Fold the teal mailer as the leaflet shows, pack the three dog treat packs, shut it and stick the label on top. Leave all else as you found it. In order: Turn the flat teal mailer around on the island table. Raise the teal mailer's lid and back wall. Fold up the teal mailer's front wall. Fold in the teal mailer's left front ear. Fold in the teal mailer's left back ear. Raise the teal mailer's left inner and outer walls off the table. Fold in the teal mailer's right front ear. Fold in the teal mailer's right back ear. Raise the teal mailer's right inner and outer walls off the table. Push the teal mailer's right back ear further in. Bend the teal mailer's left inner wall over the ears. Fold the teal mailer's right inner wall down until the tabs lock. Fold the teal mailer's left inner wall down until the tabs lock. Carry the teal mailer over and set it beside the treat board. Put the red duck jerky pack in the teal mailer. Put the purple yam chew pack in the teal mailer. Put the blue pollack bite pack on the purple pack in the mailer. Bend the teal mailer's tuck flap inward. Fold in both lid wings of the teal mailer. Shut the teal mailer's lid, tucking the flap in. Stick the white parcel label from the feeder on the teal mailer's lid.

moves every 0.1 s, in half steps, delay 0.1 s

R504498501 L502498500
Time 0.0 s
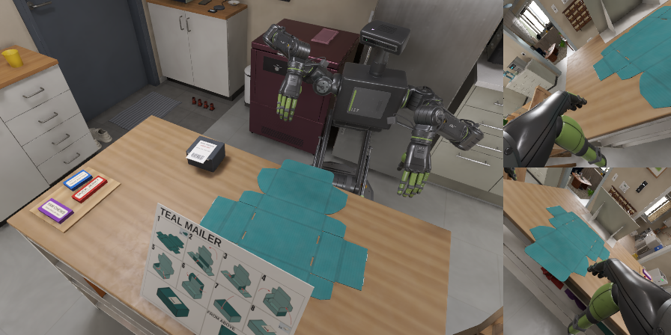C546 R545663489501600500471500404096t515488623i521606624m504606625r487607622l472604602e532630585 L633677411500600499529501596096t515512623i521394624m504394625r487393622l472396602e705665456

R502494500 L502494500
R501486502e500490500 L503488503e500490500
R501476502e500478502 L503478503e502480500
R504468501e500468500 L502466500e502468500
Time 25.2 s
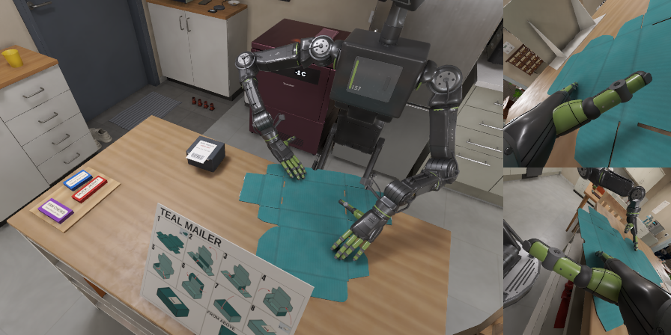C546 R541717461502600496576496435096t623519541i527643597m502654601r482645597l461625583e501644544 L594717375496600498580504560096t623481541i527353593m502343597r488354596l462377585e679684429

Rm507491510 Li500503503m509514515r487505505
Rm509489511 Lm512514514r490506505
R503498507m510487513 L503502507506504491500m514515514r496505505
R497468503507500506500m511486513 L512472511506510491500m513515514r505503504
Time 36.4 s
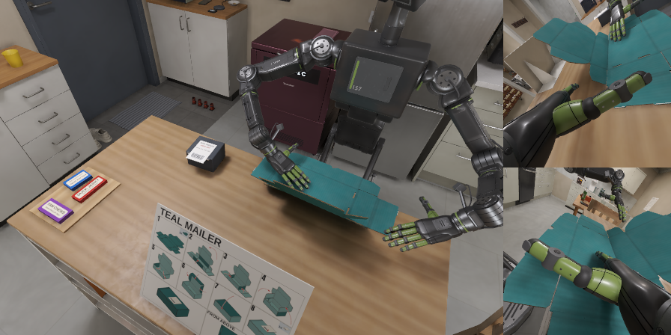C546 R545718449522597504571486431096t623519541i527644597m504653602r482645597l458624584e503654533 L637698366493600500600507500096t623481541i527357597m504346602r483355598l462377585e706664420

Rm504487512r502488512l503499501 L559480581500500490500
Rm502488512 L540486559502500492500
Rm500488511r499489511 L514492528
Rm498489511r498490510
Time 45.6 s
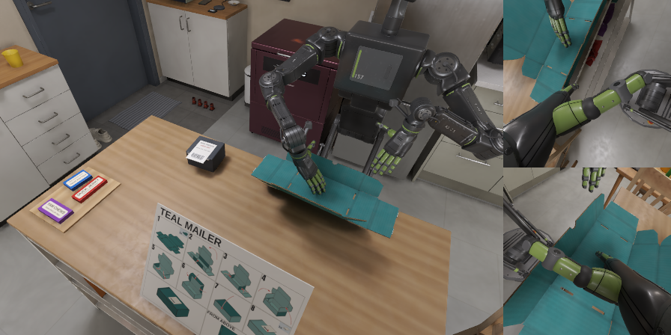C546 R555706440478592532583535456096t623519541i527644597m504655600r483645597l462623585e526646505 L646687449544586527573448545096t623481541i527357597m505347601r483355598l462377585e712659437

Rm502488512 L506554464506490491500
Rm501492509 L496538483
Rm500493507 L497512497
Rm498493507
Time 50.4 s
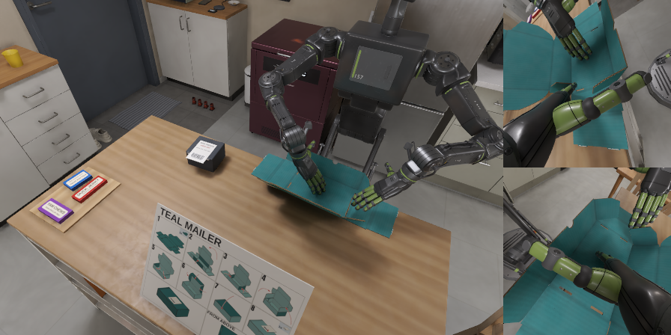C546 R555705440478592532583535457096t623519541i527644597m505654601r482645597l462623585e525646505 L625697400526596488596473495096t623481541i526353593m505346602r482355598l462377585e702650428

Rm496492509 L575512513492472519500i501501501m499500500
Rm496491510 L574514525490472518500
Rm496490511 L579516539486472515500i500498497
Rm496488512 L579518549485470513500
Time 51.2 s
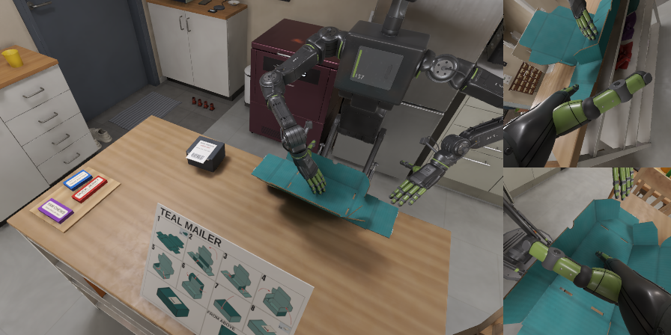C546 R555705440478592532583535457096t623519541i527644597m504654601r482645597l462623585e526646505 L657705415509597476593500536096t623481541i527356597m504346601r482355598l462377585e743632452

Rm499492507 L525532561486482507500
Rm499491508 L520534562486482507500
Rm499490510 L517542561484482507500
Rm499491510 L506560553484482509500
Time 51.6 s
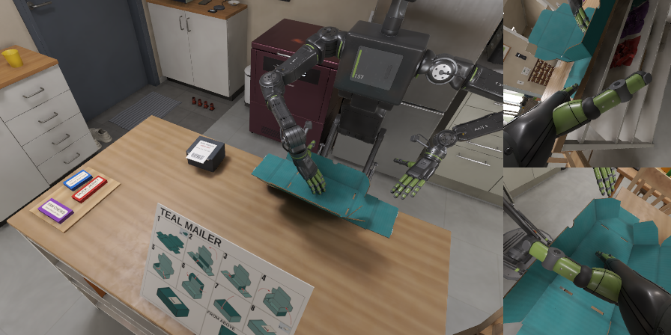C546 R555706440478592532583535457096t623519541i527644597m504655599r482645597l462623585e526646505 L663713428508594468587509548096t623481541i527355596m504346601r482355598l462377585e746628456

Rm499495507 L494570536484484509500
Rm498495507 L479560503487488503500
L467540476492494500500
Rm498492509r500500501 L462518458496498501500i500499498
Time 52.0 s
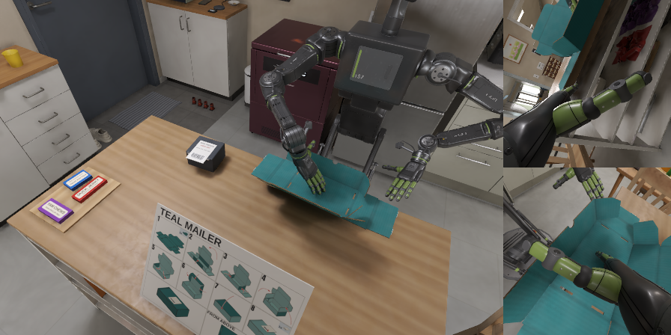C546 R554706441477592532583535456096t623519541i527644597m505656599r482645597l462623585e526646505 L660726432507591459581518555096t623481541i527355596m504346601r482355598l462377585e744646459

Rm497490511r501499501 L467504455
Rm497487513r501499502 L482498473
Rr501498502
Rm496488511 Li501497496
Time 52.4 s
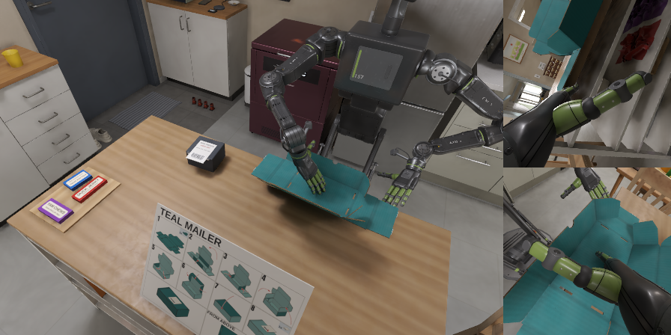C546 R554705440478592532583535457096t623519541i527644597m505655600r483645598l462623585e526646505 L655728425507591458581519556096t623481541i526357598m504346601r482355598l462377585e740653458

Rm496488511r500499500
Rm496488511r499501498
Rm496488512
Rm496490510 L501484496493500494500i500499498
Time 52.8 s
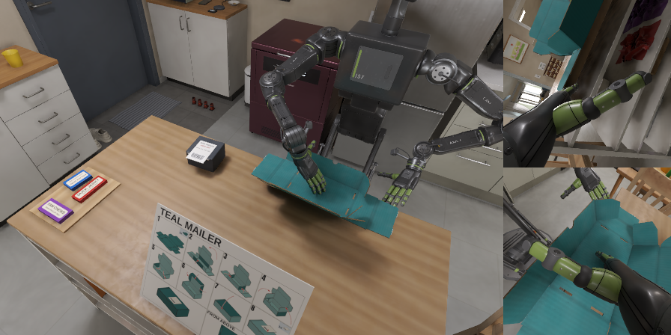C546 R555705440478592532583535457096t623519541i527644597m504654601r483644598l462623585e526646505 L655727425507591458581520555096t623481541i527355596m504346601r482355598l462377585e740653458

Rm497492509 L503466486485500486500
L497458477485502486500
Rm498493509 L485460468490502491500e490494481
Rm499491510 L473460459493500496500i500497496m496497496r499499498
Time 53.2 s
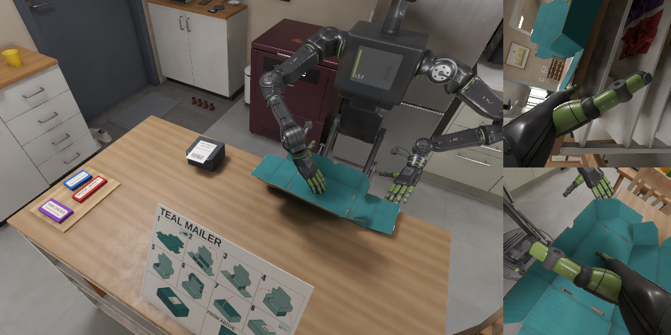C546 R555705441478592532583535457096t623519541i527644597m503655601r482645597l462623585e526646505 L656721422513586451583518553096t623481541i527357598m509352607r483356598l462377585e740652457

Rm500490511 L463462448m489489488r499498497
Rm502492508 L454454450503498503500m486485486r498497496
Rm506495505 L449442453513496507500i500498497m487484488r499496494
Rm509497502 L445432465520496513500m488482490r500496495
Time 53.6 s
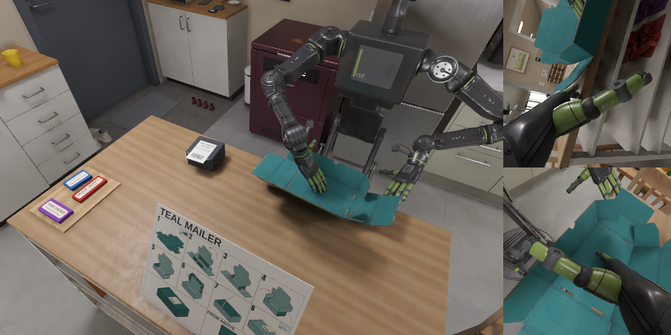C546 R555705441477592532582536456096t623519541i527644597m502654601r482645597l462623585e526646505 L650714419511587452585517550096t623481541i527356596m516379623r482355597l462377585e738651453

Rm510495504 L442424483525498518500m489481492
Rm507492508 L450442521531502517500i500495493m494488488r501501502
Rm500489512r499499502 L456450531528504519500i500495493m498489490r501503504
Rm494492510r497496505 L457460535527504518500m500490490r501503504
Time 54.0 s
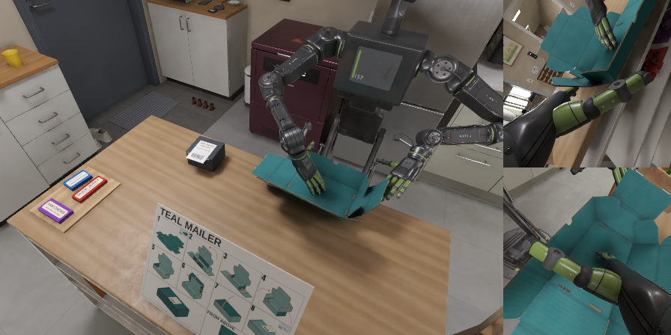C546 R554706440478592532582536456096t623519541i527644597m511656598r484645596l462623585e526646505 L638701418500595470583516553096t623481541i526356597m502353608r482353594l462377585e735648448

Rm489493508r496495506 L453468534525504518500i502495493m503497497
Rm487494507r496496505 L450480531521504515500i504495493m502499499r500501501
Rm487494507r499498503 L448486531516504512500i505496493m501499500
Rm488494507r502499501 L478488513512506503500i506496493
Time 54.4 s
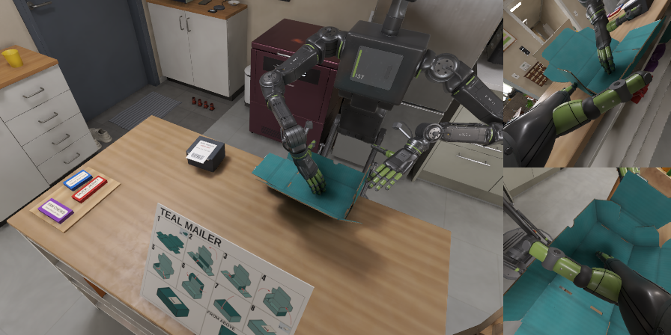C546 R555705441477592532583535457096t623519541i527644597m503655600r479644599l462623585e526646505 L628695426488598487583517553096t623481541i526352592m504346601r483355597l462377585e731649445

Rm491492509r506503497 L521486490511508490500i506496493
Rm493492508r509506493 L547486476510510484500
Rm495497503r510506493 L553486473510510484500i502497494
Rm497503495r504505493 L550482471510510482500i498501501
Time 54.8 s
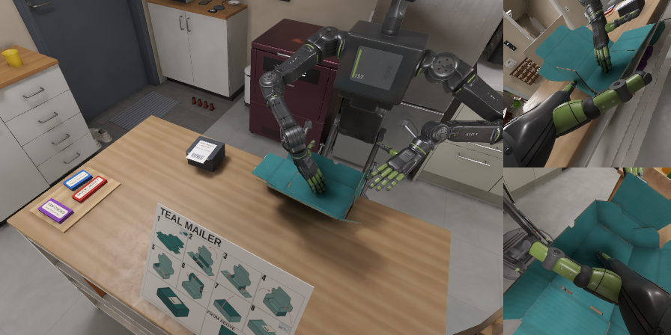C546 R555705441478592531584535457096t623519541i527644597m502654601r484645597l462623585e526646505 L631693424493600495586508550096t623481541i531349587m504346602r483355597l462377585e732645444

Rm500505492r497501499 L545474467511510480500i494504506
Rm502505492r494497504 L538462462512512476500i491504506
Rm502505492r495496505 L530450458513512472500i492501502
Rm502505492 L527440455513512470500i496497495
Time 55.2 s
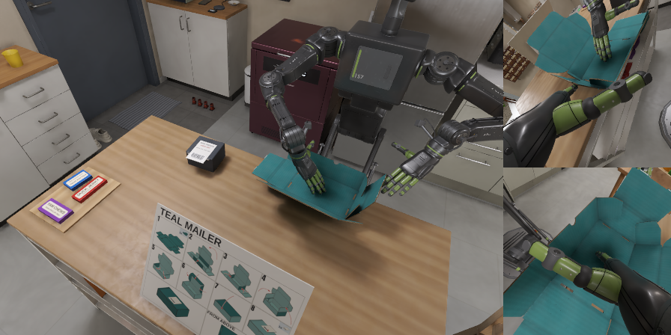C546 R554706441477592532583536457096t623519541i527644597m505659595r484648594l462623585e526646505 L642686416511599504590488542096t623481541i523355595m504346602r482355597l462377585e733638443

Rm500505492r496497503 L524438456513514470500i503498498
Rm498503495r494495505 L515454471509510478500i505503503
Rm497499502r493492508 L505480489i505504505
Rm498494509r492489511
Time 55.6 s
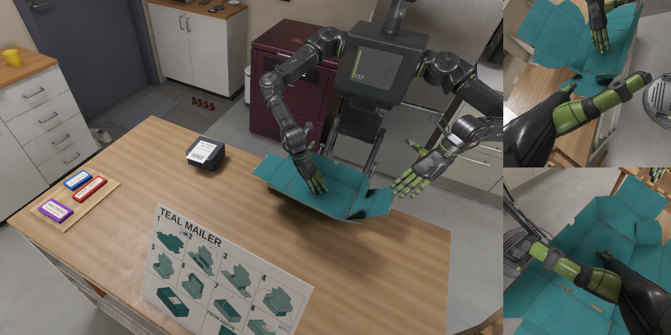C546 R554706441476591533583537457096t623519541i527644597m505663588r484647594l462623585e526646505 L647675408529595511589469533096t623481541i525355595m504346602r482355597l462377585e725637435

Rm500493511r491487513
Rm501492511r492489511
Rm502488514r493490510
Rm503489513r495491509
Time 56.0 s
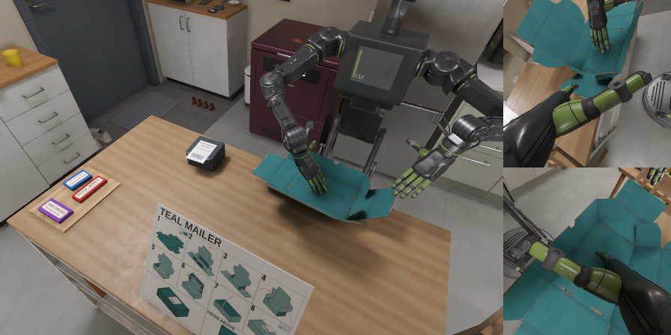C546 R555706440476592532583536458096t623519541i527644597m504658596r481644598l462623585e526646505 L648675408529595511589469534096t623481541i526357597m504346602r482355597l462377585e724637435

Rm503487514r497493508 L495498503e499494498
Rm502486514r498495505 L495498503
Rm501486514r500498502
Rm499486514r500505493
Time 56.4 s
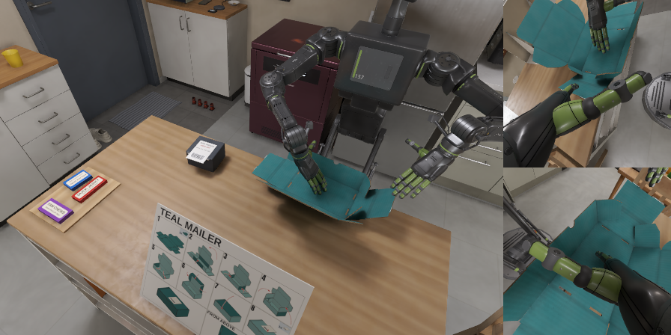C546 R555705440477592531583535458096t623519541i527644597m506655601r481642601l462623585e526646505 L647675408529595511589469534096t623481541i526357597m504346602r482355597l462377585e724637435

Rm497486514r500505493
R496506509m494486514r500505493 L496492507500504498500
R506480501m492486514r501502497 L488472516502518492500
R510454502506504512500m490487512r501499502 L474456523503530486500
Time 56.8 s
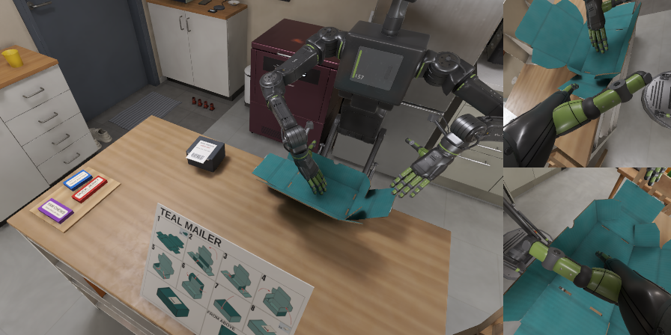C546 R556705440477592532583536457096t623519541i527644597m505653603r482648594l462623585e526646505 L647674409531595510589468531096t623481541i526357597m504346602r482355597l462377585e724637434

R497432524500518516500m492494504r500497504 L464456522503536486500
R483418545495528519500m501506493 L453470518503536488500
R478416559494532519500m506510490e451452550 L432492511500536492500
R482420559492534517500m507509492 L415510503499538496500
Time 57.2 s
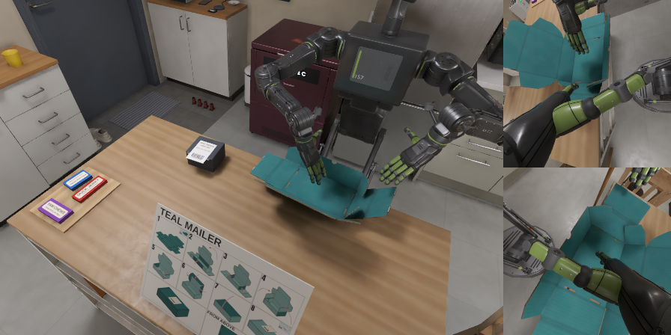C546 R554690446472589535571544445096t623519541i527644597m498646609r482645597l462623585e521640509 L638667412541591503591459506096t623481541i526357597m504346602r482355597l462377585e711637427

R485432564495534513500 L408518497499538496500
R492448570500536510500m502502498 L407520495499538496500
R500464580503538507500m501501499 L404522496499538498500
R504476587505538503500 L410526500499536498500
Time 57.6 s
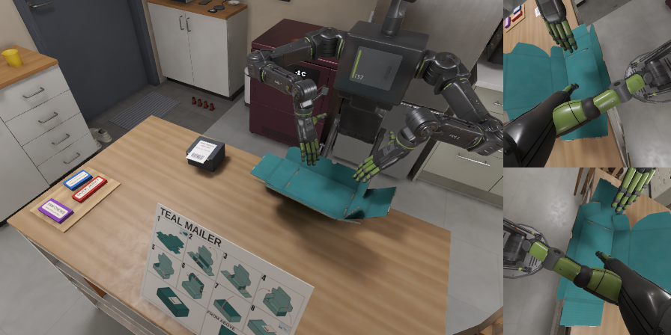C546 R551678458472588538553547429096t623519541i527644597m504653603r482645597l462623585e512632521 L620671411543590492588456483096t623481541i526357597m504346602r482355597l462377585e690639422

R508480590506538501500 L417542505501532494500
R508482588506538501500 L426562510504528491500
R508486588508536502500 L440580513506520491500
R507494586508538502500e488488559 L454590512504512493500
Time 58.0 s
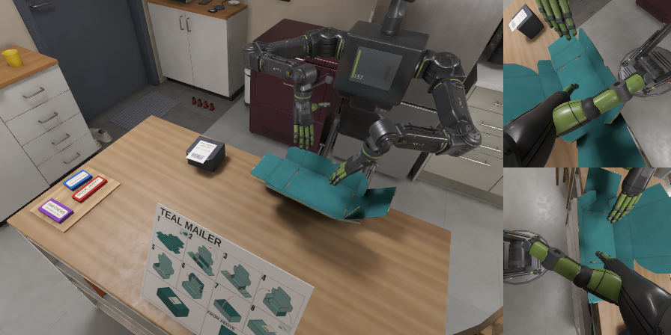C546 R553673480484586548527551418096t623519541i527644597m504653602r482645597l462623585e507629534 L600683412545587482577451459096t623481541i526357597m504346602r482355597l462377585e669641422

R505520575508538502500e490494559 L475594509501506496500
R503546566506538499500e496510561 L494586507
R501564560508538500500 L509560498
R500574545506534499500 L514532493m500501500
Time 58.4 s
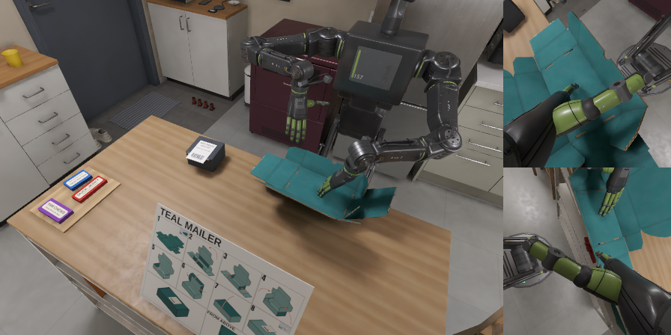C546 R554680497499584555502555416096t623519541i527644597m504653602r482645597l462623585e505629548 L594701413547586481575450456096t623481541i526357597m506345601r482355597l462377585e660649426

R499584514504522501500 L513528497m496499498
R500578492504512501500 Lm494501500
R498544489 Lm492507508
R499512496 L503514503496500489500m490513514
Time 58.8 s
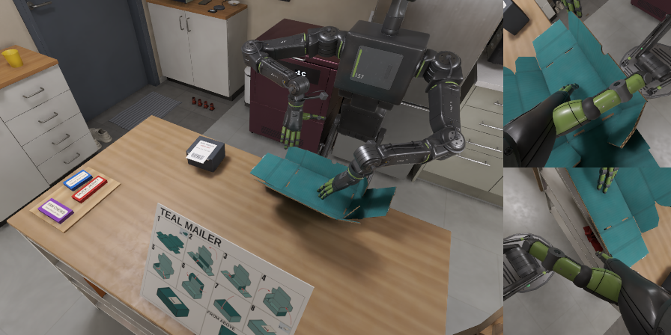C546 R555696500507581558490558419096t623519541i527644597m504653602r482645597l462623585e506636553 L596703412542589483577455455096t623481541i526357597m507342595r482355597l462377585e664651427

Lm487511513
Lm486511511
Lm486510510
L507516497m488511511
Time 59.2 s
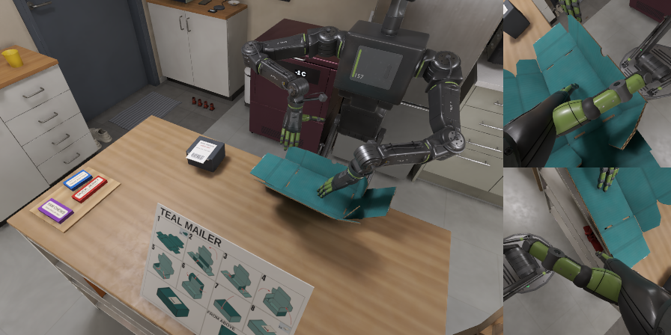C546 R554696500507582557490558419096t623519541i527644597m504653602r482645597l462623585e506636553 L595703413541590483577456453096t623481541i526357597m503345599r482355597l462377585e664651426

R499498496 Lm490510510
Lm492510511
R501498496 Lm494511512
Lm496513513
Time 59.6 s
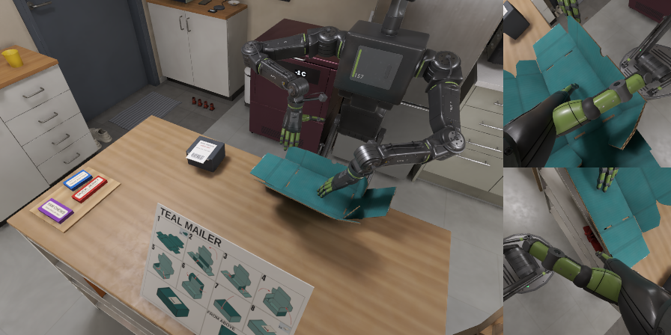C546 R554696499507582557490557419096t623519541i527644597m504653602r482645597l462623585e506636553 L595703413541590483576456453096t623481541i526357597m502345600r482355597l462377585e664651426

Lm498510511
Lm499507508
R490488481 Lm499506506
R479474458 Lm498503503
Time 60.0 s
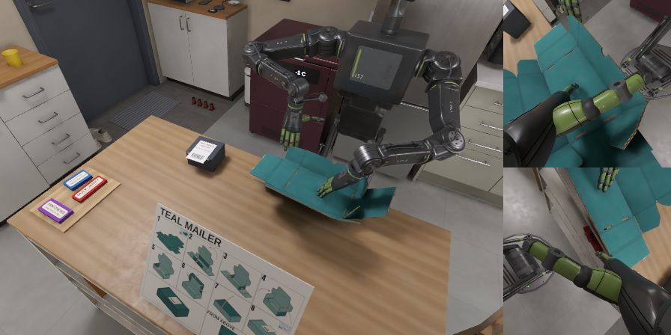C546 R554696499507582557490558419096t623519541i527644597m504653602r482645597l462623585e506636552 L595703412541590483577456454096t623481541i526357597m505345600r482355597l462377585e664651426

R477468439 Lm496501501
R487470431 Lm494504504
R504476429m499501499 Lm492507507
R518482430m499501499e513496427 Lm491510510
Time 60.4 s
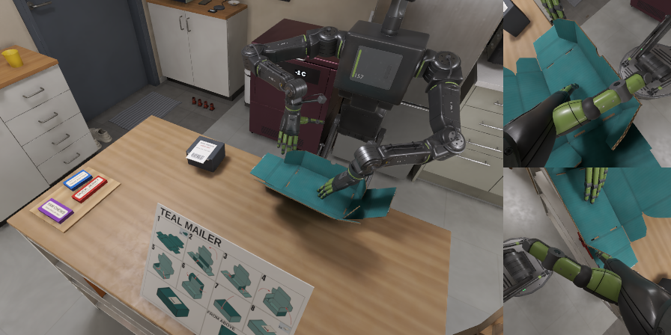C546 R550690485507581558490558419096t623519541i526643598m505653602r482645597l462623585e507635544 L596703412541589483577455454096t623481541i526357597m506342597r482355597l462377585e664651426

R532490440498500500500i501503496 Lm489514514
R544496451i502504493 Lm489511512
R550504469i503504493m501499500 Lm488509510
R545506484i504503495 Lm489508509
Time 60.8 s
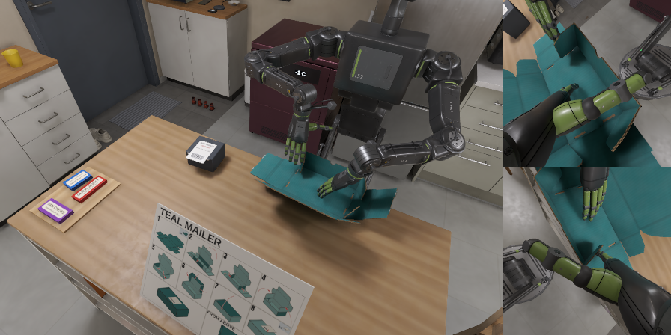C546 R558688473507582557490558419096t623519541i526645594m504654601r482645597l462623585e510636529 L595703413541590483577456453096t623481541i526357597m504344599r482355597l462377585e664651426

R502502500496494501500i504500499
R443494516492488500500i503497505 Lm491510511
R405496521490482500500i500496507 Lm492513513
R395504521490476500500i497496507 Lm493514515
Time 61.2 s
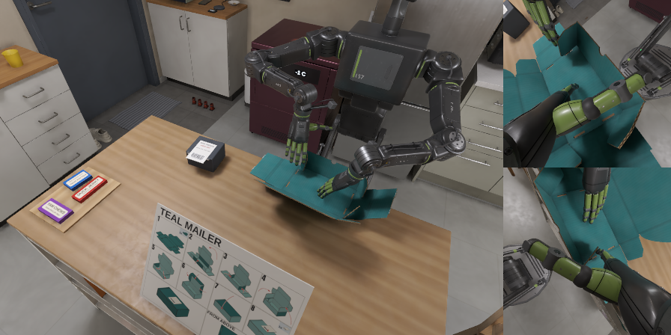C546 R553688474504584554494554416096t623519541i530645594m505653601r482645597l462623585e510636529 L596703412541590483577456453096t623481541i526357597m503343598r482355597l462377585e664651426

R397512509490474500500i497498503 Lm495513513
R400514497488474499500i498500500 Lm496513513
R405514486488474499500i499502497 Lm497509510
R404516480488474499500i500503496e497494522 Lm497509509
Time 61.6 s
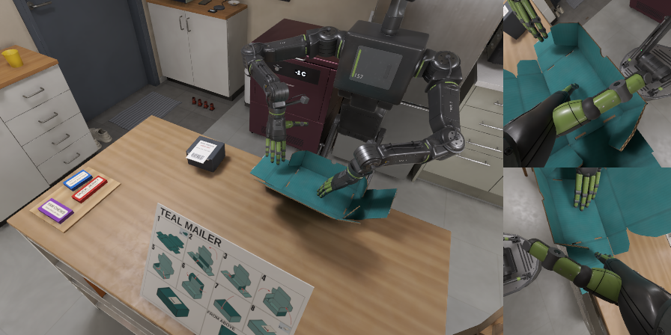C546 R530691475495588547511547412096t623519541i527642599m505653601r482645597l462623585e506635544 L595703413541590483577456453096t623481541i526357597m504346601r482355597l462377585e664651426

R406516472486472499500i500504495 Lm497507507
R410516465486472499500 Lm496503503
R419520450488474499500 Lm495505505
R433522435487476501500i500500499 Lm494507508
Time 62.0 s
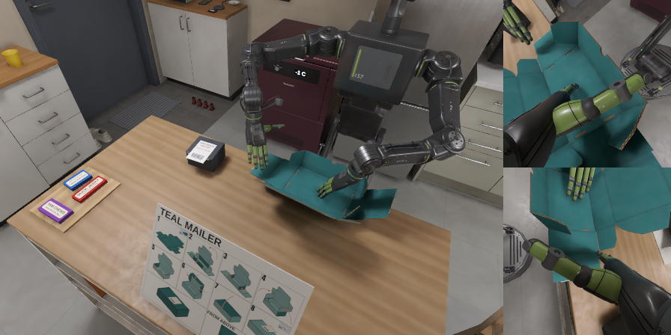C546 R509696468488592536530538413096t623519541i527645595m505653601r482645597l462623585e506635546 L595703412541590483577456454096t623481541i526357597m506344598r482355597l462377585e664651426

R444524423487476503500i500499501 Lm493510511
R451524421487474503500i500499500 Lm492514514
R480526434489476504500i500502497 Lm491515514
R523528454490480506500 Lm491515514
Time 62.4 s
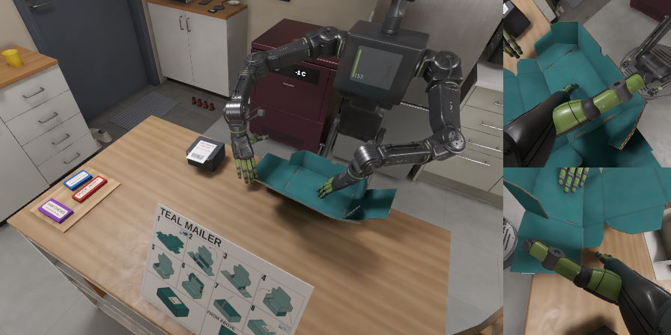C546 R497701451482595525545531416096t623519541i527643598m505653601r482645597l462623585e510639532 L595703412541590483577456454096t623481541i526357597m505344599r482355597l462377585e664651426

R545516492492486506500e497504505 Lm490514513
R546492531 Lm490512511
R546472548i502505493 Lm491510510
R556464544i503505493 Lm492508509
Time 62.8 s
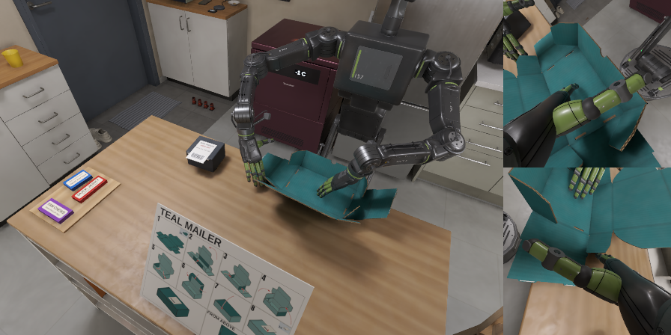C546 R504703450477595519551529419096t623519541i525643598m505653601r482645597l462623585e510640533 L595703413540590483577457453096t623481541i526357597m504346600r482355597l462377585e664651426

R568464526i505505493 Lm493507508
R576468507i505504493 Lm495507508
R581480488i505504493 Lm496510511
R578492475i502504493 Lm497513513
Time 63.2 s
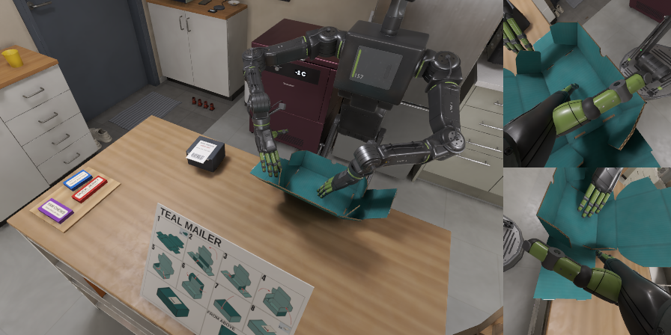C546 R518696456477595519551529419096t623519541i529646594m505653601r482645597l462623585e508638540 L595703413541590483577456453096t623481541i526357597m503344599r482355597l462377585e664651426

R561506465i499505493 Lm497513514
R540514460i496505493 Lm497513513
R509508496i496503496m500500501
R479490548i498497504m500497504e485486548 Lm496511511
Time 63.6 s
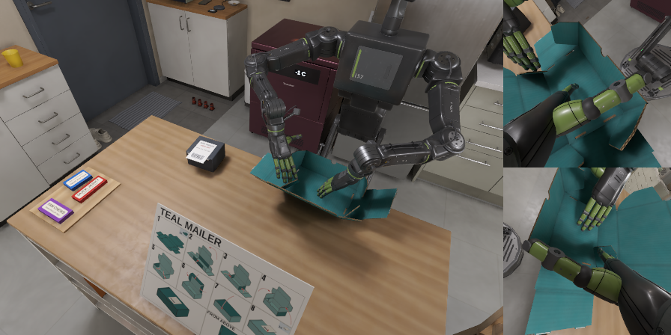C546 R531697449477595519551529419096t623519541i528650587m504652602r482645597l462623585e510640531 L595703412541590483577456454096t623481541i526357597m505345600r482355597l462377585e664651426

R462486575494508499500i500495508m500495507e477482589 Lm494512512
R462494573486518497500m500499502e482488603 Lm493513513
R470508567480524497500i501499501m500502498e491490603 Lm492514513
R477514562478526499500i500499501m500503496 Lm492515514
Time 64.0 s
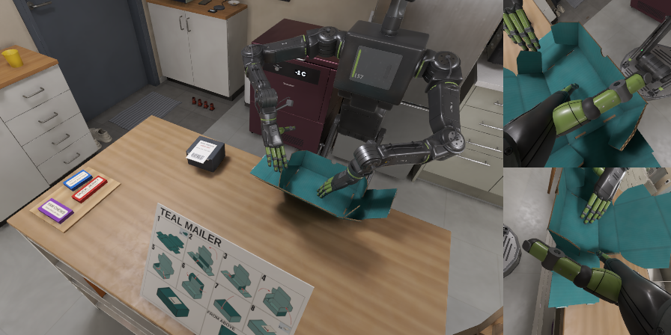C546 R524696463480597514544522413096t623519541i527645595m504650606r482645597l462623585e507637547 L595703413541590483577456454096t623481541i526357597m504345600r482355597l462377585e664651426

R487520563475524500500i500498502m500503497
R498522561473522502500
R504524564472520504500 Lm494514513
R505524565474520504500 Lm495514513
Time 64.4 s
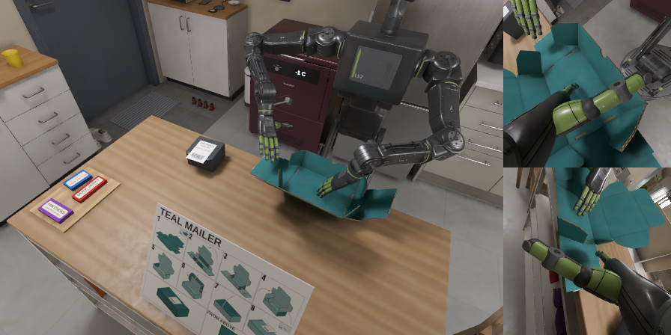C546 R522701477480598498527504404096t623519541i527643597m504654602r482645597l462623585e508634570 L595703413540590483577456453096t623481541i526357597m504346601r482355597l462377585e664651426

R507522557477518503500m500501499 Lm495513513
R508518545479516503500m500501498 Lm496513513
R509516541481514502500 Lm497513512
R520520548489514504500m500501498 Lm497514513
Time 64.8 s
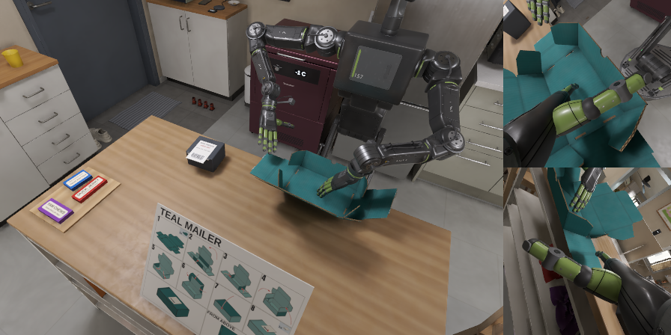C546 R523706489477596484514487402096t623519541i527643597m504653602r482645597l462623585e512628584 L595703413541590483577456453096t623481541i526357597m504346601r482355597l462377585e664651426

R538528558494520507500m500504495 Lm498515514
R553530564498524510500 Lm498513513
R561530563501524513500m500503496 Lm498512512
R552544543501524513500m500500499 Lm497511512
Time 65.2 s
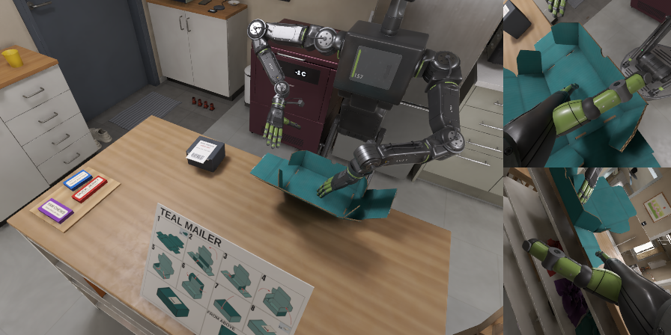C546 R530711500471594483502483401096t623519541i527643597m504655600r482645597l462623585e514626589 L595703413541590483577456454096t623481541i526357597m505346601r482355597l462377585e664651426

R535566510497522512500 Lm497511512
R511566478498514510500m500502498 Lm496512512
R490548455499508506500 Lm496513513
R478526444499504504500
